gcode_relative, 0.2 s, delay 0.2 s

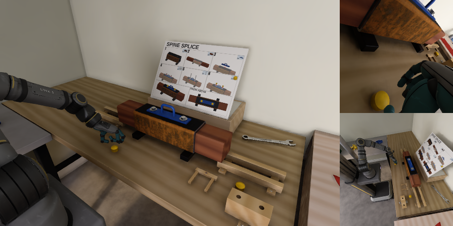R 409 139 856, 0 -1 -100, 50 -87 1, 23, tips 14 15 90, 13 64 91, 5 36 62. Base. Camera 18 -418 1348, 72 50 -48, 57 -82 -2

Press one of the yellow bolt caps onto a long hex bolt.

G91 G1 X1.2 Y0.6 Z-17.8 A0.0 B0.0 C0.0 S22.8
